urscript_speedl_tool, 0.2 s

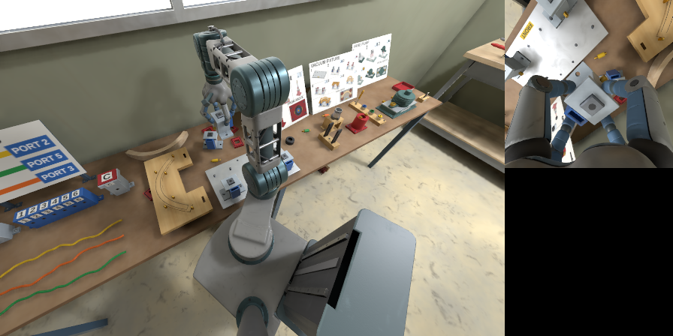R -131 464 591, 0 100 4, -51 -4 86, 66, tips 0 -43 156, 44 0 157, 0 41 156, -45 0 157. Base. Head -55 55. Camera 1546, 0 82 57, 100 0 0

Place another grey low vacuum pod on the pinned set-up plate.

speedl(in_tool([0.047, -0.049, 0.046, 0.10, 0.05, -0.70]), a=5)
rq_move(174)
set_thumb([0.000, 0.000, 0.000])
set_index([0.000, 0.000, 0.000])
set_middle([0.000, 0.000, 0.000])
set_ring([0.000, 0.000, 0.000])
set_base([0.000, 0.000, 0.00])
set_head([0.00, 0.00])
